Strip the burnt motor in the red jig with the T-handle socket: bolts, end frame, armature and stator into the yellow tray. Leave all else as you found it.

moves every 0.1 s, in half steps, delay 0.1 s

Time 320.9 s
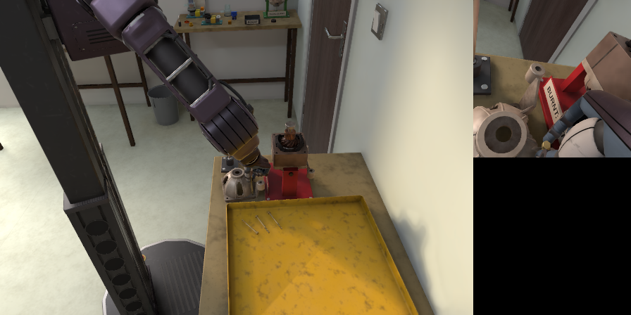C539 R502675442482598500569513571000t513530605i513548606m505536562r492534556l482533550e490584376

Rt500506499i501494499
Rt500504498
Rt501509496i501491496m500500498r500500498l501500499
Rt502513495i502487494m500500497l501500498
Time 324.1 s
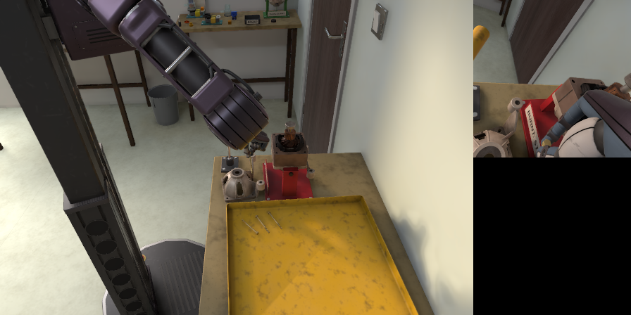C539 R501653441487599500573509568000t513533604i514545605m505538552r492536547l482535542e493574366

R517510432498514490500
R527514422493516485500
R537518421486516480500
R551524430478512475500e492498489
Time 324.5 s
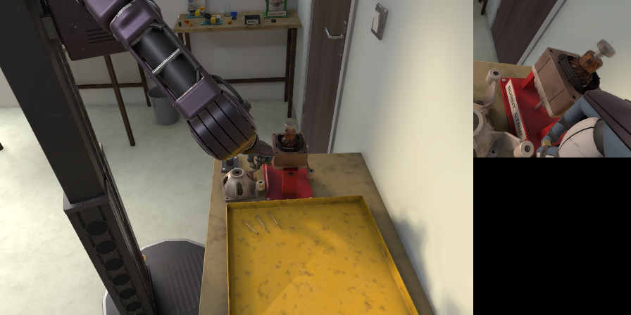C539 R508656425498600496581504559000t513533604i514545605m505538552r492536547l482535542e488573358

R562528439469510473500e501506508
R568530448465508472500e506516521
R565536454465506474500e505524530
R549544469472504478500e500532536
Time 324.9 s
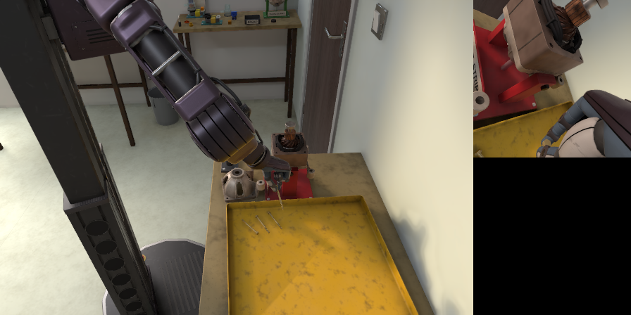C539 R522663412516595473585501553000t513533604i514545605m505538552r492536547l482535542e488576361

R531552482481502485500e497536541
R512558498490502492500
R496558513
R487552520498500500500
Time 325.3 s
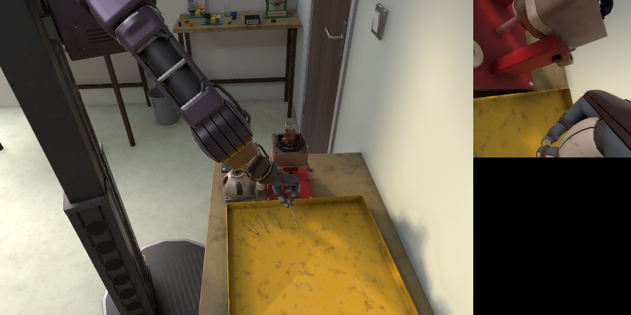C539 R526675411522591465585500552000t513533604i514545605m505538552r492536547l482535542e487584370

R486544523
R485538521
R491532516
R492528512
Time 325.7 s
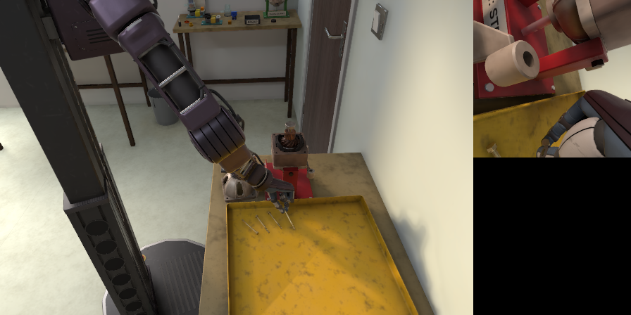C539 R524684415522591464585500552000t513533604i514545605m505538552r492536547l482535542e484590378

R493522509
R495516507
R497510505
hold
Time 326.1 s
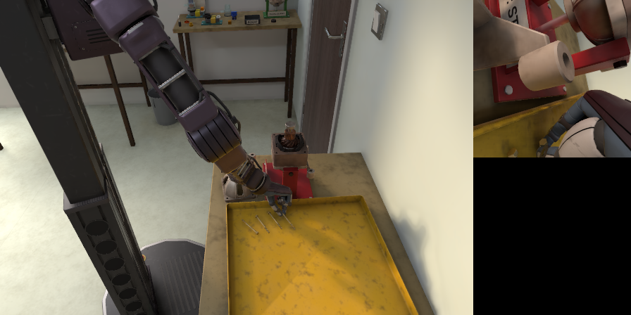C539 R523687416522591464585500552000t513533604i514545605m505538552r492536547l482535542e482592381

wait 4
R500498500
hold
hold
hold
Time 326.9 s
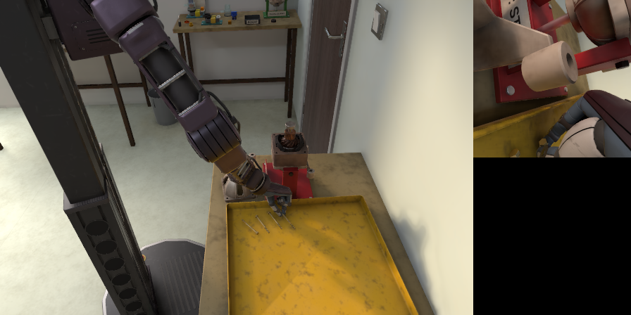C539 R523687416522591464585500552000t513533604i514545606m505538552r492536547l482535542e482592381

Rt501506498i501494498
Rt499500500i500499500
Rt500498500i500502500
Rt500496500i499504500
Rt500493500i499508499m500500502r500500501l500500501
Rt500493500m500497504r500497503l501498503
